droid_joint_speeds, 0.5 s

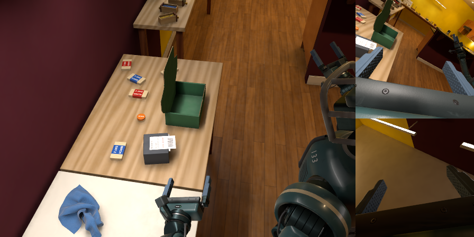R joints -29 30 54 126 -5 0 54, 354 -553 385, 82 -27 50, 31 95 2, 110. L joints 0 40 40 118 -60 81 -22, 374 311 337, 47 -88 -7, -82 -46 34, 110. Torso joints 400. Base. Camera 14 743 1147, 49 -53 -70, -75 -66 -2

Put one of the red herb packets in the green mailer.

[-0.06, 0.26, -0.19, -0.27, -1.14, 0.89, -1.35, 0.00, 0.00, 0.00, 0.00, 0.00, 0.00, 0.00, 0.00, 0.00, 0.000, 0.000, 0.000, 0.000]
